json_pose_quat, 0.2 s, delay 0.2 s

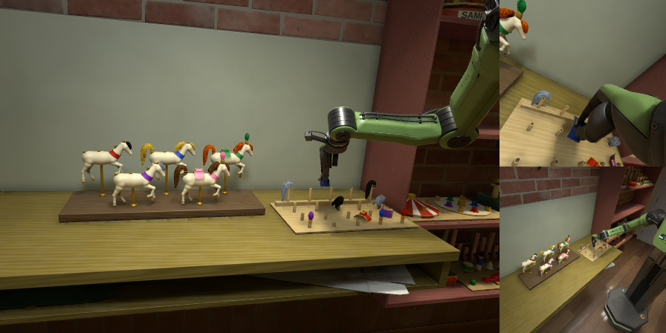R 354 -507 134, -3 -17 -99, 9 -98 16, 2, tips 15 34 125, 16 60 126, 6 44 67, -10 42 58. Base. Camera 409 556 412, 16 -96 -25, -98 -18 7
{"arm": {"position": [0.354, -0.507, 0.134], "rotation": [0.083, 0.995, 0.043, -0.018], "gripper": 0.002, "thumb": [0.015, 0.034, 0.125], "index": [0.016, 0.060, 0.126], "middle": [0.006, 0.044, 0.067], "ring": [-0.010, 0.042, 0.058]}, "base": [0.000, 0.000, 0.000]}

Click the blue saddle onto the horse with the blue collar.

{"arm": {"position": [0.432, -0.526, 0.196], "rotation": [0.077, 0.994, 0.075, -0.026], "gripper": 0.000, "thumb": [0.016, 0.048, 0.121], "index": [0.018, 0.049, 0.122], "middle": [0.006, 0.045, 0.064], "ring": [-0.010, 0.043, 0.056]}}
